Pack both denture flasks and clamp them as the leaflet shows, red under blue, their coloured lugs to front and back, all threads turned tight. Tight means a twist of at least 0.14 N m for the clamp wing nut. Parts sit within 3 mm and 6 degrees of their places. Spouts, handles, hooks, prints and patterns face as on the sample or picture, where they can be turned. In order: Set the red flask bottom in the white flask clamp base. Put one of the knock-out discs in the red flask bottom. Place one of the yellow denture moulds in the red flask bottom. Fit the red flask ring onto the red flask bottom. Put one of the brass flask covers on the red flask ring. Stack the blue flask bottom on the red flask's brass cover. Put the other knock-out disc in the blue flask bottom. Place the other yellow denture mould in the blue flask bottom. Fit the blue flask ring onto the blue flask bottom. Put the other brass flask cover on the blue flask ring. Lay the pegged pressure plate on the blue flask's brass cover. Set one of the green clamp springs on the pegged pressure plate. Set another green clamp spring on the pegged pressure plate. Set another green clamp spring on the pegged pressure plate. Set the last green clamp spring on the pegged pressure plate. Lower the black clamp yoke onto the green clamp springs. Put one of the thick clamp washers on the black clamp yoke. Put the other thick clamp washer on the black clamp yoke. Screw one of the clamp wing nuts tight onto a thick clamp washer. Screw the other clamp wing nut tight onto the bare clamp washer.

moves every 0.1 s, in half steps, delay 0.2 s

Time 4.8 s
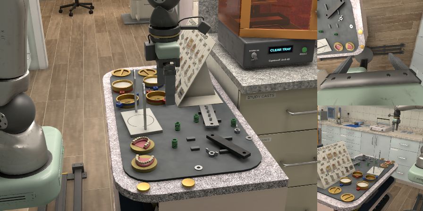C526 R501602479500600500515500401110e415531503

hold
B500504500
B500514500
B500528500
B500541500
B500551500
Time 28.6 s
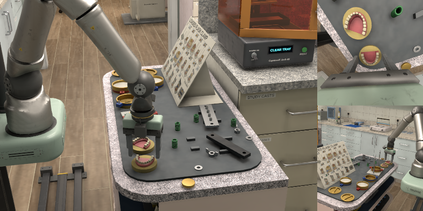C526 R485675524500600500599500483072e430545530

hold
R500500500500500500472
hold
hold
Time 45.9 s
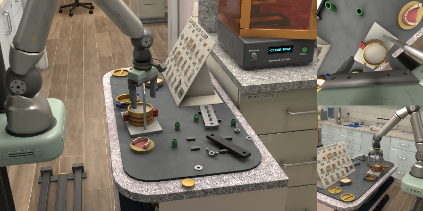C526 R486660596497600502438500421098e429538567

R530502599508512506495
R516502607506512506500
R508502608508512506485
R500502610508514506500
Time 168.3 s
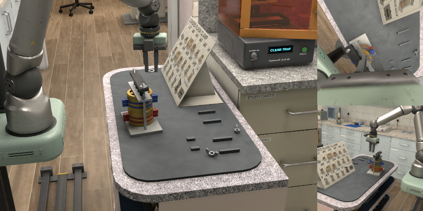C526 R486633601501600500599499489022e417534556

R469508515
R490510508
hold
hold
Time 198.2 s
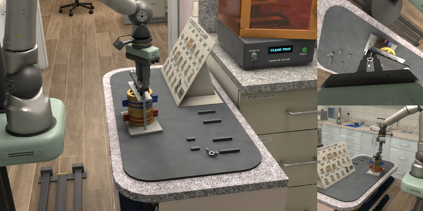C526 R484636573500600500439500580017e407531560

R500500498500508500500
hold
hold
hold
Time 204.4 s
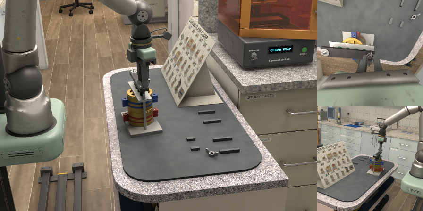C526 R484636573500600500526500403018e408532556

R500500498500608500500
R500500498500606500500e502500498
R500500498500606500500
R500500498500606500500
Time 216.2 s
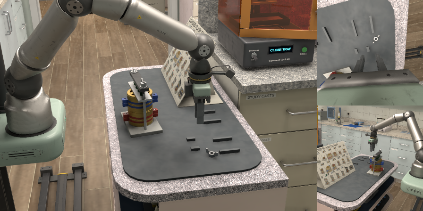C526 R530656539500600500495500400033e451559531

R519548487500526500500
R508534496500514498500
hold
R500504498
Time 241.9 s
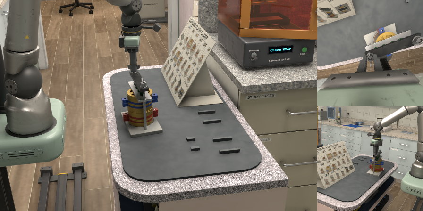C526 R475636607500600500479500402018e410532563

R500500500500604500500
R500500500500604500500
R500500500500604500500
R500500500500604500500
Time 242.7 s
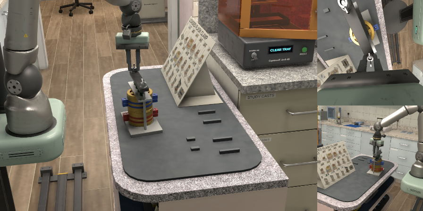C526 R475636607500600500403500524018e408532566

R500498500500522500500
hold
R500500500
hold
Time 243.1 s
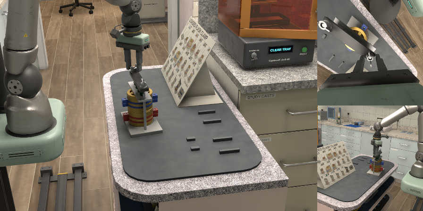C526 R475636607500600500415500552057e408532566

hold
R500500500500456500500
R500500500500412500500
R500500500500398500500e506500490
R500500500500398500500
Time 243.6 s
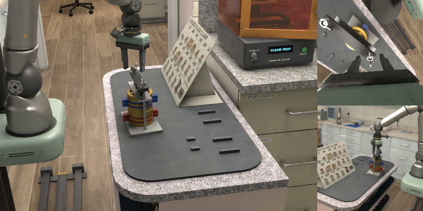C526 R475636607500600500405500531057e408532566

R500500498500398500500
R498500500500396500500
R500500500500396500500
R500502500500398500500
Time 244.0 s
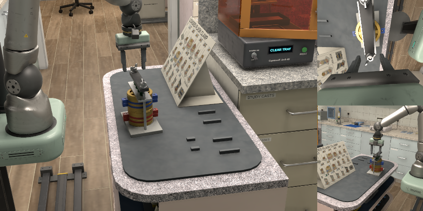C526 R475636607500600500411500455057e409532565

R500500500500398500500
R500500500498396500500e508502488
R500500500498396500500
R500500500500398500500
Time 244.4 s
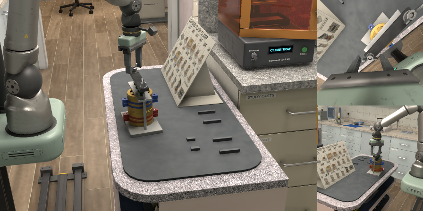C526 R475636607500600500470500405057e410532563

R500500502500398500500
R500500500500398500500
R500500500500396502500e511504482
R500500500500396500472
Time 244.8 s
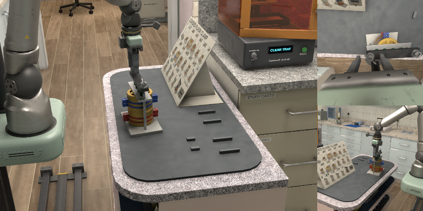C526 R475636607500600500547500411057e411532561

R502500498500398500500e515504477
R500500500500404500500
R502500500500440500500
hold
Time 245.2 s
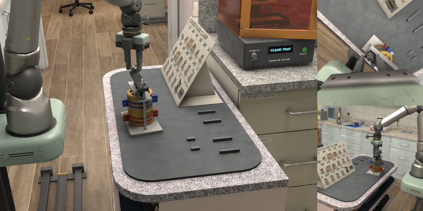C526 R475636607500600500595500470029e414533556

hold
R500500500500500500481
hold
hold
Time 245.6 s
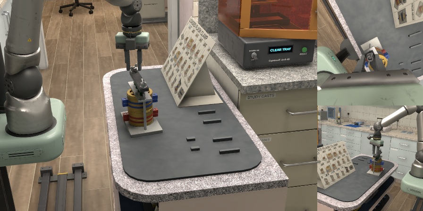C526 R475636607500600500599500487029e414533556

R500500500
hold
R500500500500502500492
hold
R500500500500500500500
hold
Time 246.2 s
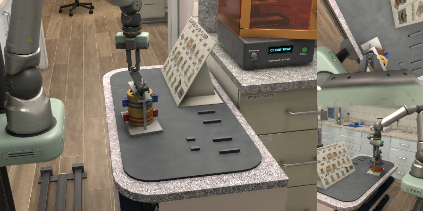C526 R475636607500600500599500487017e414533556

hold
Re491496514
Re483494527
Re481494531
Re483496527
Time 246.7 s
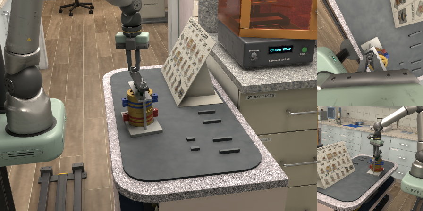C526 R475636607500600500599500487017e413533559

Re485496523
hold
Re491498516
hold
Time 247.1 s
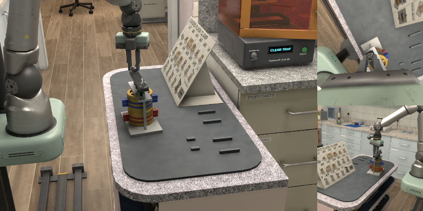C526 R475636607500600500599500487017e410532563

Re491498516
hold
Re494500512
hold
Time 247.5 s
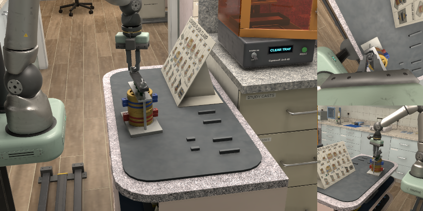C526 R475636607500600500599500487017e408531566

Re494500510
hold
Re496500510
hold
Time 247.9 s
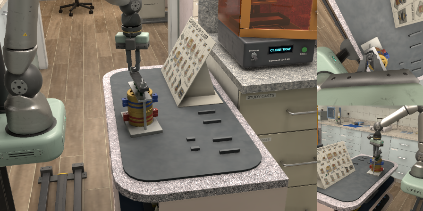C526 R475636607500600500599500487017e407532568

hold
Re496500510
hold
hold
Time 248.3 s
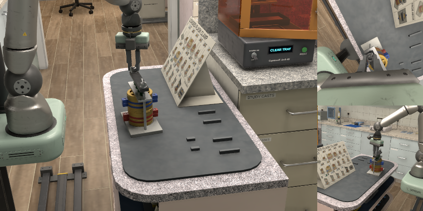C526 R475636607500600500599500487017e406531570

Re496500510
hold
Re494500510
hold
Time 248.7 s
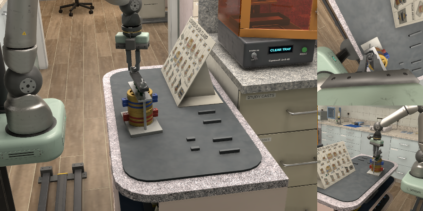C526 R475636607500600500599500487017e405531572

Re496500510
hold
Re496500510
hold
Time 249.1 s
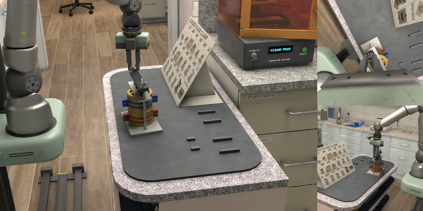C526 R475636607500600500599500487017e404531574

Re494500512
hold
Re493502516
hold
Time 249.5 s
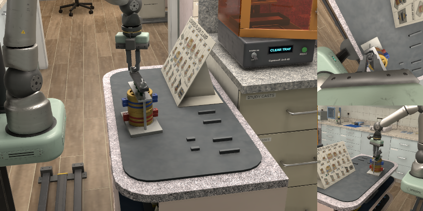C526 R475636607500600500599500487017e403532576

R500500500500526500500e493502514
R500500500500568500500
R500500500500592500500
R500500500500600500500
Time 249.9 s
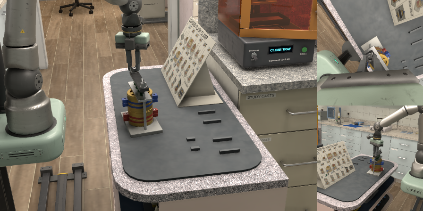C526 R475636607500600500593500464017e402532579

R500500500500602500500
R498500500500600500500
R498500500500600500500
R498500500500600500500e495502518
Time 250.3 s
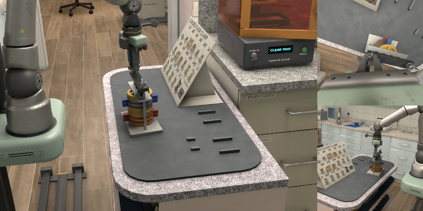C526 R475636607500600500542500409017e401532580

R498500500500600500500
R498500500500600500500
R498500500500600500500
R498500502500600500500e491506526
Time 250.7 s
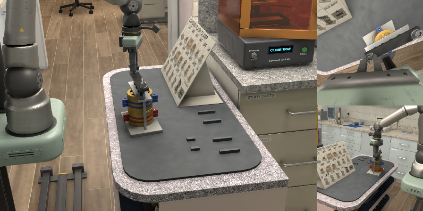C526 R475636607500600500466500406017e400532583

R498500502500600500500
R498500502500600500500
R500500502500600500500e484512547
R500500502500600500500
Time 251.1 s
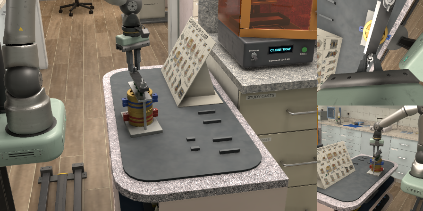C526 R475636607500600500410500456017e397534589

R500500502500600500500
R500500502500600500500
R500500502500600500500
R500500502500600500500
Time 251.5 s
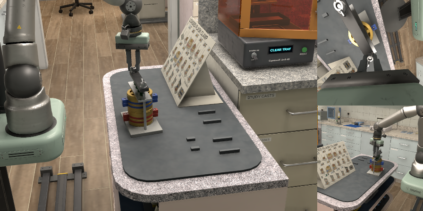C526 R475636607500600500405500531017e393538602

R500500502500582500500
R500500502500556500540
R500500502500530500500
R500500502500512500500
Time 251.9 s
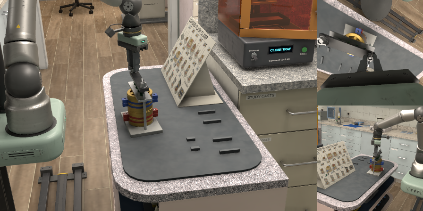C526 R475636607500600500440500580020e391545615

hold
hold
hold
R500500498500454500500
R500500498500410500500
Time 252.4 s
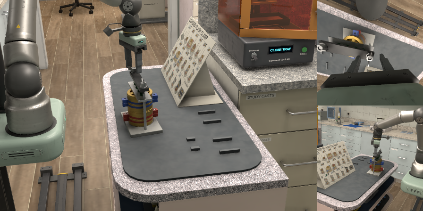C526 R475636607500600500444500583057e390546616

R500500498500396500500
R500500502500396500500
R500500502500398500500
R502500500500398500500
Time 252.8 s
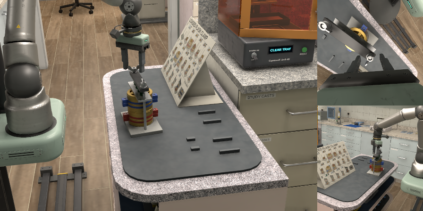C526 R475636607500600500406500533057e394538601

R500500500500396500500
R500500498500396500500
R500500498500398500500
R500500500500398500500
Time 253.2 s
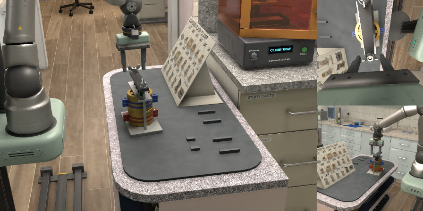C526 R475636607500600500410500456057e398533588

R500500500500396500500e509498482
R500500500500396502500
R500500502500396502500
R500498500500396500473
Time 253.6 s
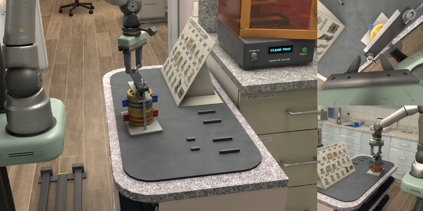C526 R475636607500600500469500405057e400532583

R500498500500396500500
R500500500500404500500
R500502500500442500500
R500500500500480500500
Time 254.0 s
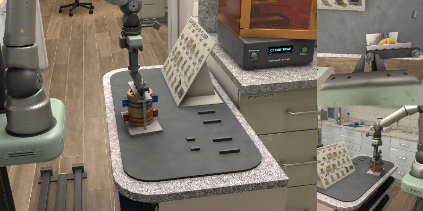C526 R475636607500600499546500411030e402532579

hold
R500500500500502500480
hold
hold
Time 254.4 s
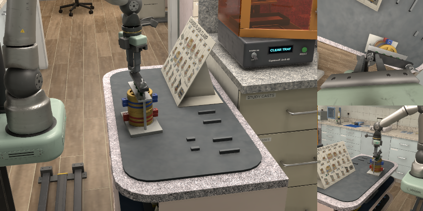C526 R475636607500600499561500420024e402532579

hold
R500500500500500500492
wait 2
R500500500500542500500
R500500500500584500500e494502512
R500500500500596500500
